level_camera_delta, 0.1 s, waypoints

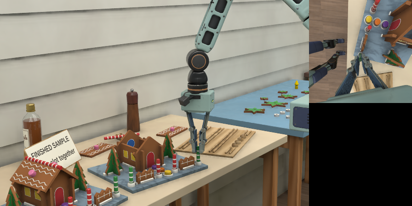R 129 476 1489, 0 100 0, -94 0 35, 10. Base. Camera 549, -1 22 98, 100 3 0

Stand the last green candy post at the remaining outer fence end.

R499509500500501500497 B500500500
